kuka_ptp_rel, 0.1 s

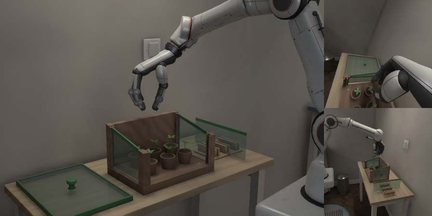R joints 6 22 87 22 72 -92, 672 93 260, -9 12 -99, 63 78 4, 21, tips 21 46 177, 30 88 179, 5 87 178, -18 88 173, -39 91 155. Torso joints 481. Base. Camera -300 971 575, 70 -67 -24, -69 -72 0

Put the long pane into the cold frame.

PTP_REL {A1 1.55, A2 -1.97, A3 2.91, A4 1.60, A5 -3.92, A6 4.78}
GRIP(20.5)
